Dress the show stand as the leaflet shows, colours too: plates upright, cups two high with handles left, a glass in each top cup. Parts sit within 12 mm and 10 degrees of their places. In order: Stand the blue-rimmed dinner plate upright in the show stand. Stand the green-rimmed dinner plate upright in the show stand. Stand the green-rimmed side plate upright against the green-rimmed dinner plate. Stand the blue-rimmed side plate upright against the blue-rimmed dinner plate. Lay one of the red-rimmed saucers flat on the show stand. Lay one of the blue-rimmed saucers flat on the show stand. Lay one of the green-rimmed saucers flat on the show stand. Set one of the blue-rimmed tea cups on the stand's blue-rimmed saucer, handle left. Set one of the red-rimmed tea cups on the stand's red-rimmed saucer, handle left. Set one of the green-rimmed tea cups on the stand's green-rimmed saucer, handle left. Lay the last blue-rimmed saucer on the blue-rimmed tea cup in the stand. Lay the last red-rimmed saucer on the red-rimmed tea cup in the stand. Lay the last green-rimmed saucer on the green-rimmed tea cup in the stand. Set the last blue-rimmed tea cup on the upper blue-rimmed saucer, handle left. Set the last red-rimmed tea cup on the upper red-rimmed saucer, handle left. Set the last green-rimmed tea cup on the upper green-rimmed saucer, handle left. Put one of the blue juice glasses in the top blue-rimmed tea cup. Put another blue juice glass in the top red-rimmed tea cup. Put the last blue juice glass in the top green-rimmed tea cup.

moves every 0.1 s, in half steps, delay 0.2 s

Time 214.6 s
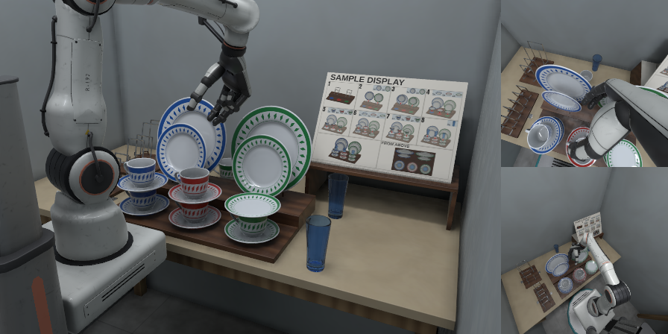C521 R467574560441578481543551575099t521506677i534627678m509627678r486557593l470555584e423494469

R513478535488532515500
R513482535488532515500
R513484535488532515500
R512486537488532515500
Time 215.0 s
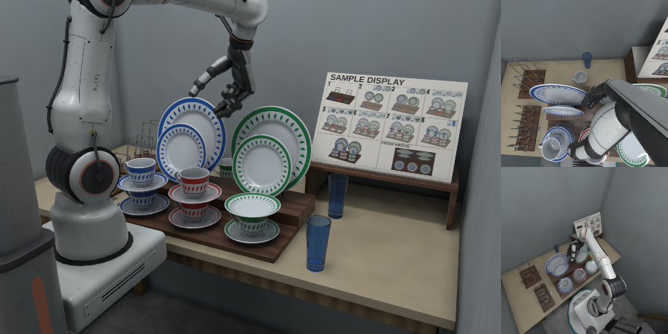C521 R469569569429570490553562558099t521506677i534627678m509627678r486557593l470555584e429496475

R512488537488532515500
R512492537488534515500
R512494537488534515500
R510496537489532513500
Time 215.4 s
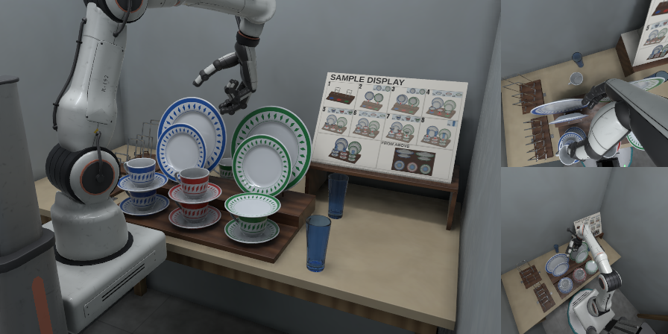C521 R472566578421561502557573538099t521506677i534627678m509627678r486557593l470555584e434498481

R510498537489532513500
R511502535487532515500
R513506535487532515500
R513510535487532513500
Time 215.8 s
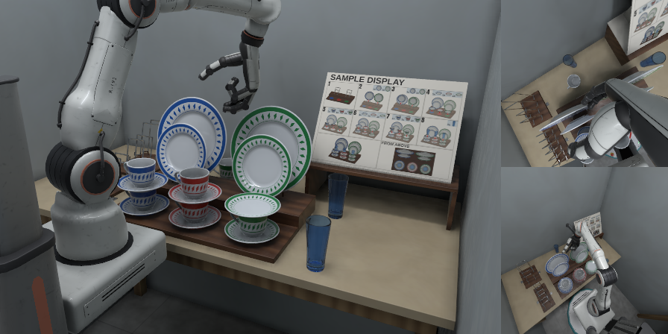C521 R474565587417553517556582516099t521506677i534627678m509627678r486557593l470555584e439501487

R511510533487532513500
R511514531487534513500
R511516529487534513500
R511518529487532513500
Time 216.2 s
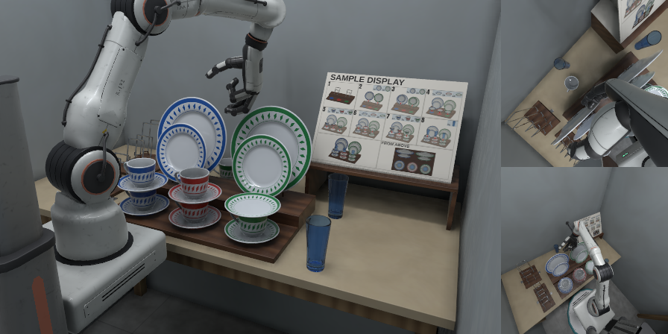C521 R477568596418547532548587494099t521506677i534627678m509627678r486557593l470555584e444505493

R511520529487532513500
R511524527485532511500
R510526525485532511500
R509526527485532511500
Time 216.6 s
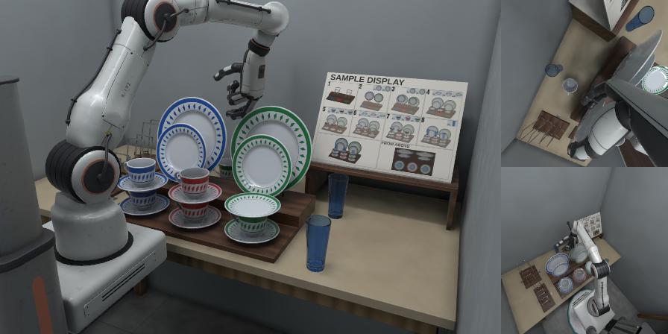C521 R480572603423544546535590473099t521506677i534627678m509627678r486557593l470555584e447508498

R512526525483532510500
R512528525481532510500
R510530525481532508500
R508532525481530508500
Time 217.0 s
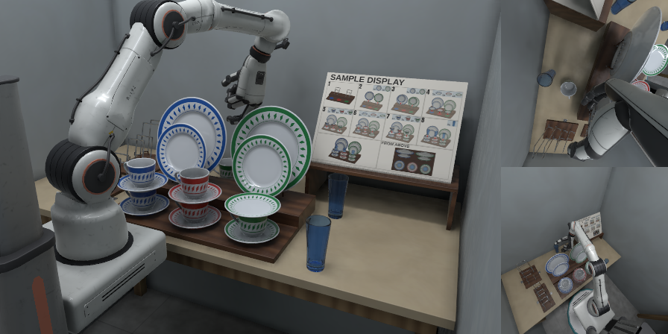C521 R483578610432546558520587454099t521506677i534627678m509627678r486557593l470555584e450512503

R508530525481530508500
R508532525479530506500
R506532525479530506500
R502534522479530506500
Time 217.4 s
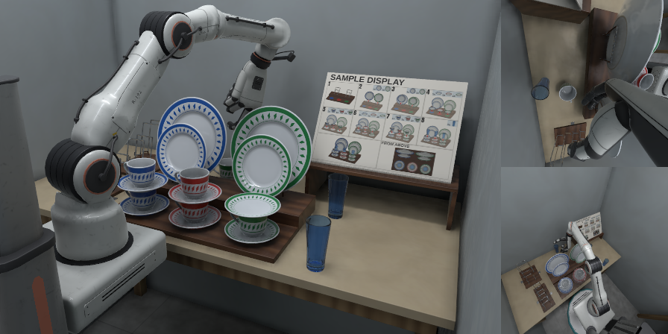C521 R486586616444552565502579439099t521506677i534627678m509627678r486557593l470555584e453518509

R500534520478530504500
R496534518478530504500
R494536516478530504500
R493536511478528504500
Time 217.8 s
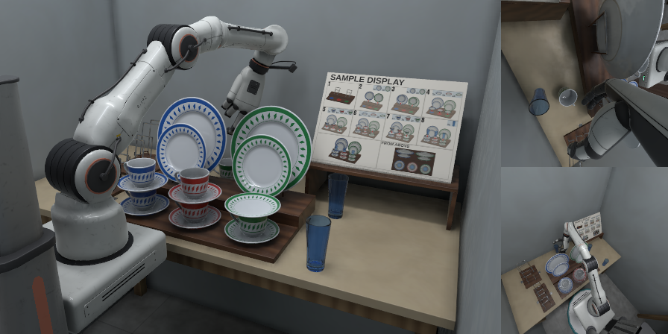C521 R487594621457561566484567427099t521506677i534627678m509627678r486557593l470555584e456526516

R489536509478528504500
R487536505478530504500
R484536502478530504500
R484536498478528502500
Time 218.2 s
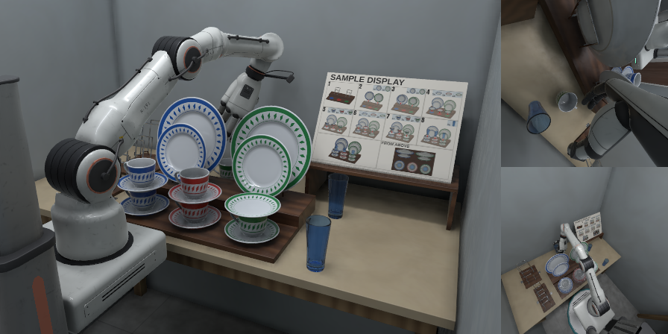C521 R486603624469572562465552422099t521506677i534627678m509627678r486557593l470555584e456533522

R482536496478528504500
R482536494478528504500
R484538494478530504500
R488540495478530502500
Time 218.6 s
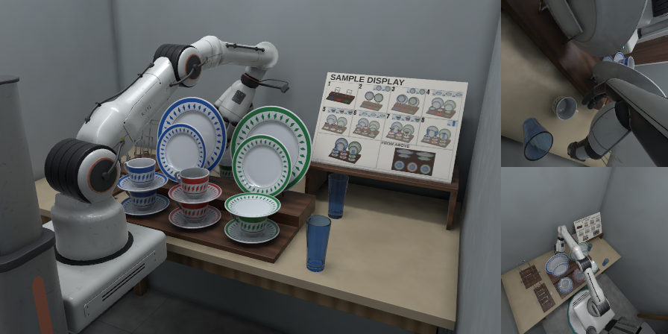C521 R483612623480582554447537424099t521506677i534627678m509627678r486557593l470555584e456538526

R490542495478528502500
R492538495480526502500
R494534495482524502500
R498524496488518501500
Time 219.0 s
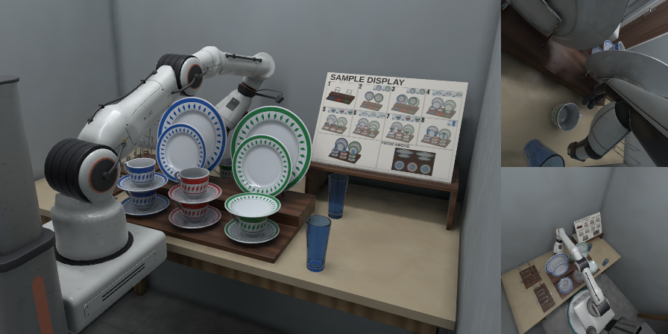C521 R481622622490590542431524432099t521506677i534627678m509627678r486557593l470555584e456544530

R498516498492512501500
hold
R500502498
hold
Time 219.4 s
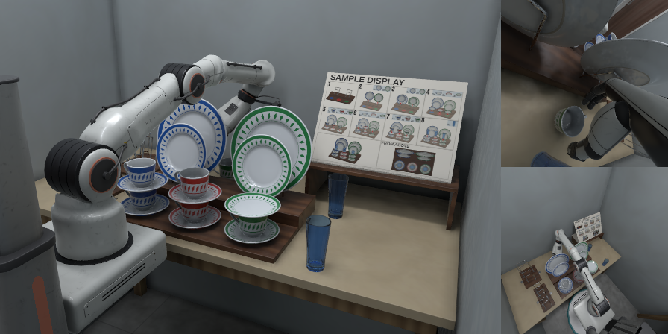C521 R481627621494594534422517439099t521506677i534627678m509627678r486557593l470555584e457550533

hold
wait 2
R498496498
R498496496
hold
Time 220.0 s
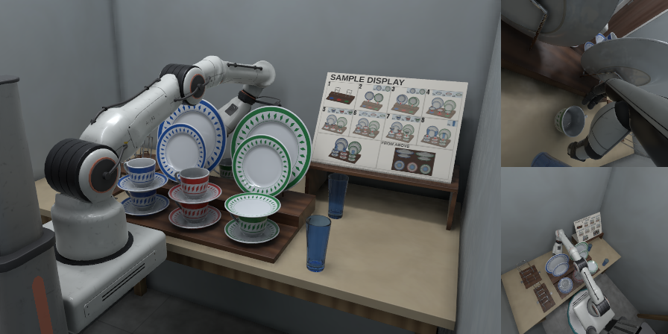C521 R481627621494594534423517439099t521506677i534627678m509627678r486557593l470555584e457551533

hold
hold
R500504498
R500512498
R500522500
